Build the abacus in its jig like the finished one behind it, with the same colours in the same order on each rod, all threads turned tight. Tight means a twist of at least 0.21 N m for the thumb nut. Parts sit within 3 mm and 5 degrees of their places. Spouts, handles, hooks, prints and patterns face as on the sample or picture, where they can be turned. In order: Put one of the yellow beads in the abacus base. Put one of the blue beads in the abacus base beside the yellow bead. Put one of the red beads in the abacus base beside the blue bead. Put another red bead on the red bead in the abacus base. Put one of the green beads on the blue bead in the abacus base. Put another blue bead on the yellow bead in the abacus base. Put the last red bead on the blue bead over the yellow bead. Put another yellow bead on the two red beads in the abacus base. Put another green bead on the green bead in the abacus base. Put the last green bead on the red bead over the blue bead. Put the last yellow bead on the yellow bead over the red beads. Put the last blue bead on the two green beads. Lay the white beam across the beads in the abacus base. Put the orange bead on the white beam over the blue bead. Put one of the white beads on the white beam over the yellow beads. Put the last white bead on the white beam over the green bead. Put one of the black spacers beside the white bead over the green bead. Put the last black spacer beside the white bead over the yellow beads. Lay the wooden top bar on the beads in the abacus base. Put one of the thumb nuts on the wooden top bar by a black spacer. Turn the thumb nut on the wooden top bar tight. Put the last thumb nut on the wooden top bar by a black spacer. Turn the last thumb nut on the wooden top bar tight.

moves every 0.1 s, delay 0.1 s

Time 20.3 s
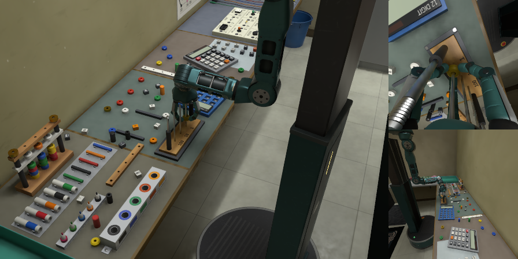C539 R492735557503600505511504401023t500480652i517510652m483510652e555675514

Rt500498500i501501500m499501500
Rt500498500i502501500m498501500
Rt500495500i504502500m496502500
Ri504502500
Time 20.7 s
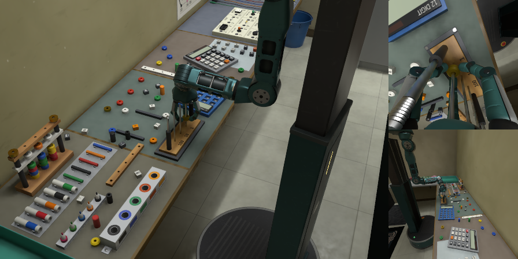C539 R492735557503600505511504401028t500478652i519511652m481511652e555675514

Rt500496500
Rm498501500
hold
hold
R500498500
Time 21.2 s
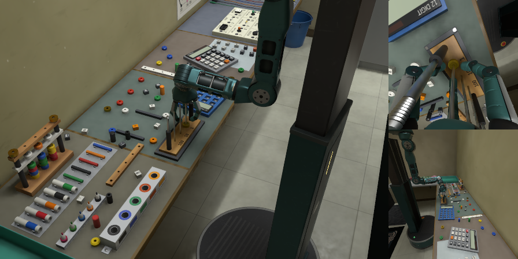C539 R492735557503600505511504401037t500473652i523513652m477513652e555675514

R500488500
R500476500
R500462500
R500452500
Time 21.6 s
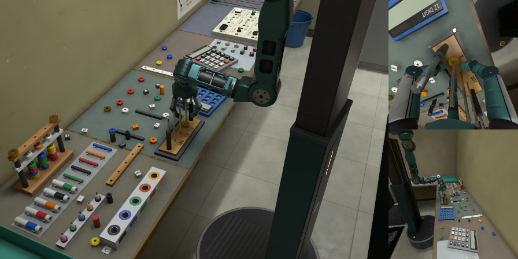C539 R492726557503600505511504401037t500473652i523513652m477513652e555675514

R500446500500500501500
R497448501
R483457506498499503500
R470470511496498505500
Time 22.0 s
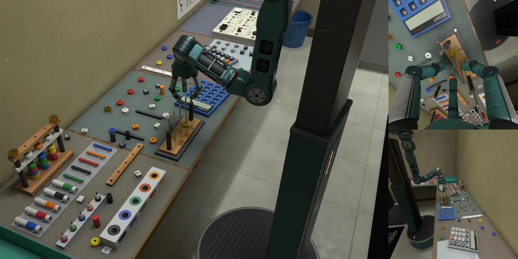C539 R490705557500600504511504401037t500473652i523513652m477513652e548675517

R466484513496498504500
R471493511498498502500
R483498506
hold
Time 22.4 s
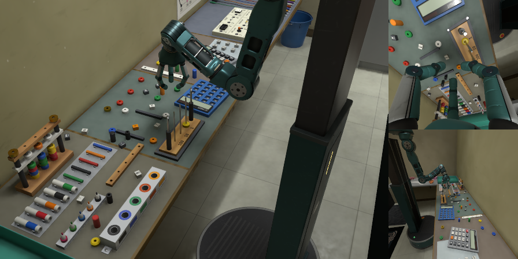C539 R478701562496600500514501401037t500473652i523513652m477513652e537674521

hold
hold
hold
hold
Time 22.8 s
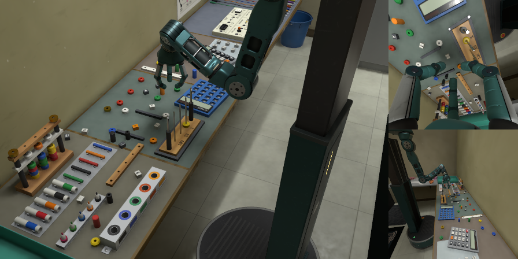C539 R478701561496600501514501401037t500473652i523513652m477513652e537674521

B500500498
B501500493
B502500486
B504500477
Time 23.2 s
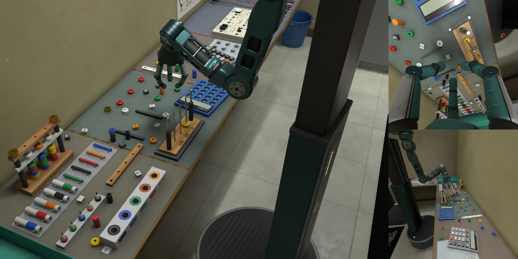C539 R479701563496600501512501401037t500473652i523513652m477513652e537674522

R500500501 B505500469
B506500461
B506500454
R501500501 B507500448
